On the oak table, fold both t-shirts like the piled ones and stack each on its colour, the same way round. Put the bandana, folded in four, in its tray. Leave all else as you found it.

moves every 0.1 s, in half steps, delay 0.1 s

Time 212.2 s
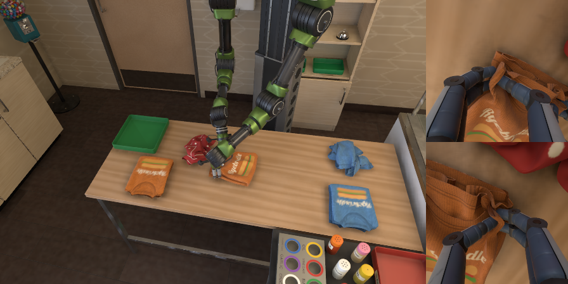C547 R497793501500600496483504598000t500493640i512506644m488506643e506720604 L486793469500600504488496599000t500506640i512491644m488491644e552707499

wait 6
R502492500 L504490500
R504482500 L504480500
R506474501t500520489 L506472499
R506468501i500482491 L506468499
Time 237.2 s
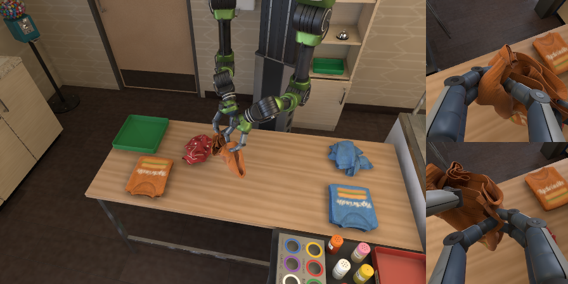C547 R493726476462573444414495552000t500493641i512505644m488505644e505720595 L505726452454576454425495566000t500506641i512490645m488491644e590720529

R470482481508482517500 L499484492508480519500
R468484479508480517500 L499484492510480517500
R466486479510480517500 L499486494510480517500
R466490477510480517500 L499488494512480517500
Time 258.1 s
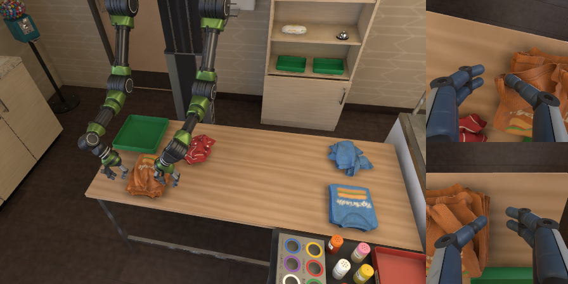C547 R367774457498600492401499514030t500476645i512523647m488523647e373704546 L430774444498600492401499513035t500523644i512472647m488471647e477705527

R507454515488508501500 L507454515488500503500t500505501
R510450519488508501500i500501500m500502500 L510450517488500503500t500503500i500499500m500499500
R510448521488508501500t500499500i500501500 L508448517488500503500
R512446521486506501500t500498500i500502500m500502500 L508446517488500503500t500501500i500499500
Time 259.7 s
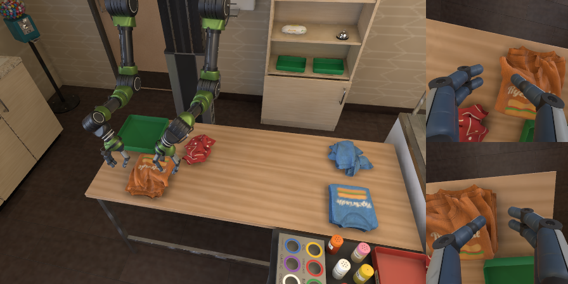C547 R373758461495598479402499521033t500475645i512525646m488524646e378712561 L432756449494597477401497513043t500531646i512470647m488471647e482713541

R542534474512490499500t500515495i500488497m500488497
R540532476510492499500t500501500i500499500m500499500
R538532479510492499500t500505499i500495499m500495499
R535532483508492499500t500495503i500502502m500502502
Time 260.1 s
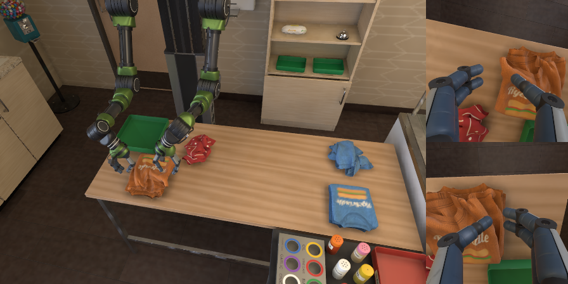C547 R380763456496599485401498516018t500483643i512518645m488518645e379709554 L432756449494597477401497513043t500531646i512470647m488471647e482713541

R531530483508494497500t500501500i500499500m500499500
R527532486508494497500t500496502i500502501m500502501
R523530486t500498501
R519530486506496499500
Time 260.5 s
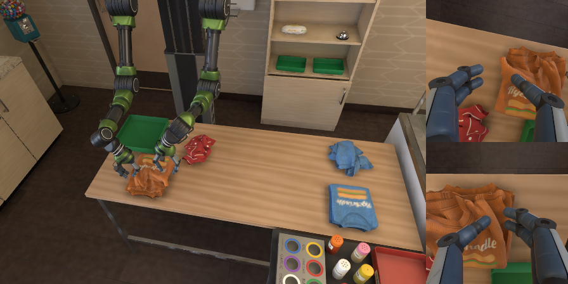C547 R384769453497599490401499512020t500481645i512518646m488518646e380706548 L432756449494597477401497513043t500531646i512470647m488471647e482713541

R515530489504496500500
R511528491504496500500
R510528495504498500500
R510528495504498500500
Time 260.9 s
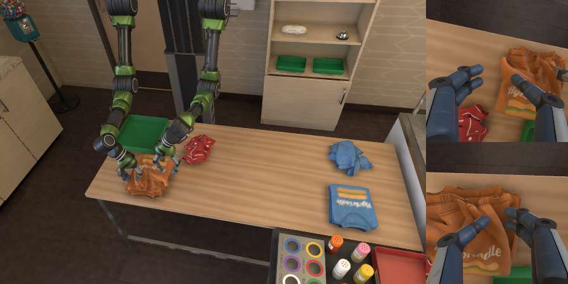C547 R387774451498600492401499510022t500480645i512519646m488519646e380702543 L432756449494597477401497513043t500531646i512470647m488471647e482713541

R508528495
R508526495502498500500
R504526498
R504524500502500500500
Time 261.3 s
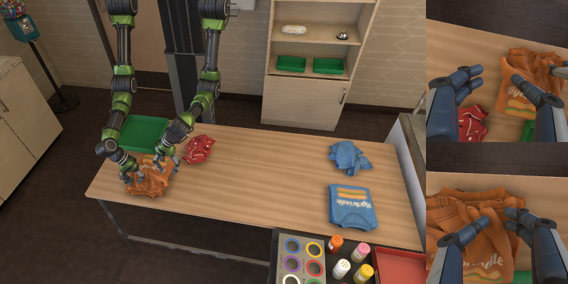C547 R388778450498600494400499509022t500480645i512519646m488519646e380699539 L432756449494597477401497513043t500531646i512470647m488471647e482713541

R502516502
hold
hold
hold
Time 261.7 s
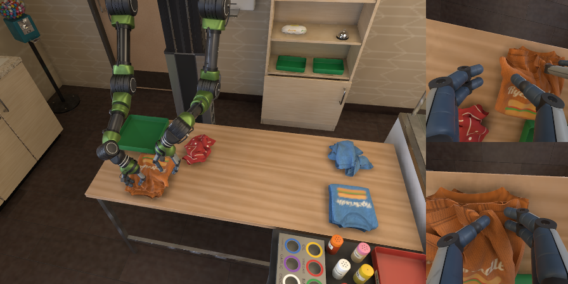C547 R388781450498600495400499509022t500480645i512519646m488519646e380698536 L432756449494597477401497513043t500531646i512470647m488471647e482713541

R500500502
hold
Rt500499501
hold
Rt500502500i500498500m500498500
Rt500508497i500494498m500494498
Rt500517493i500487496m500487496
R500500502t500520491i500484494m500484494
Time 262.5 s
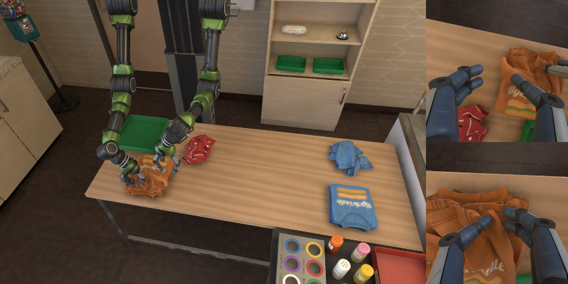C547 R388781450498600495400499509014t500485644i512515645m488515645e380697536 L432756449494597477401497513043t500531646i512470647m488471647e482713541

Rt500512495i500490497m500490497
Rt500506498i500494498m500493498
Rt500503500i500496500m500496500
Rt500509496i500492497m500492497
Rt500509497i500492497
R500500502t500515492i500487494m500486494
Rt500515492i500486494
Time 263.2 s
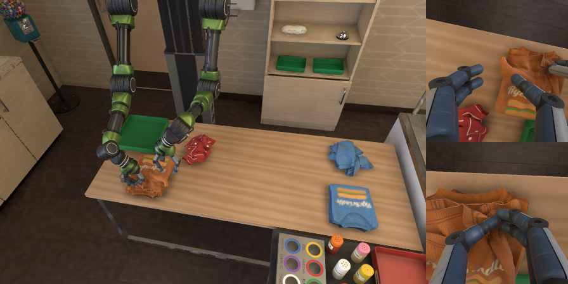C547 R388781450498600495400499509000t500496641i512507644m488508644e380697536 L432756449494597477401497513043t500531646i512470647m488471647e482713541

Rt500519489i500483492m500482492
Rt500520488i500482491m500482491
Rm500481491
hold
Ri500482491m500481490
Rt500520488
hold
hold
Rm500481490
Ri500482490
R500498504
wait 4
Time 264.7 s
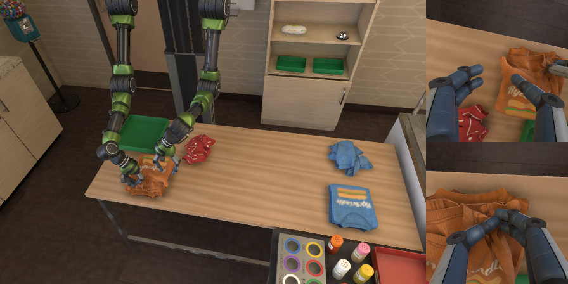C547 R388782450498600495400499509000t500497641i512505644m488506644e380697536 L432756449494597477401497513043t500531646i512470647m488471647e482713541

R496494502
R490490503500502498500
R486488503
R484488503500504500500
R482490502500504500500
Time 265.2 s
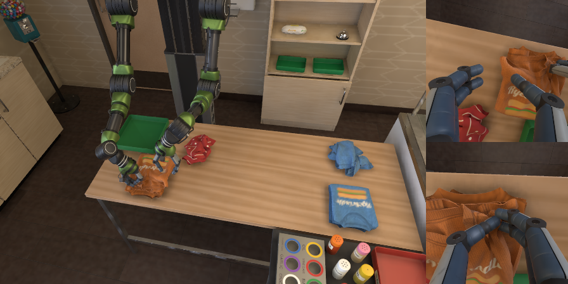C547 R386780450499600495401499510000t500497641i512505644m488506644e379698537 L432756449494597477401497513043t500531646i512470647m488471647e482713541

R480492504500504500500
R480494504500504500500
R480496504500504500500
R480498504500504500500
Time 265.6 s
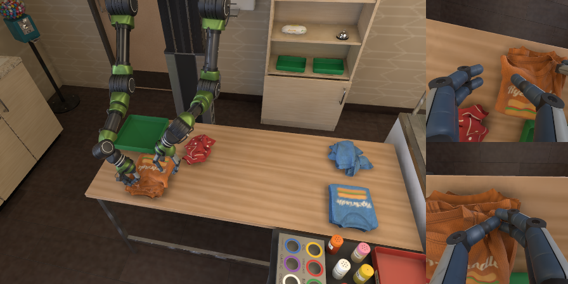C547 R383779450499600495401499512000t500497641i512505644m488506644e378698537 L432756449494597477401497513043t500531646i512470647m488471647e482713541

R478500504500504500500
R478502502
R476502502500504500500
R476504504
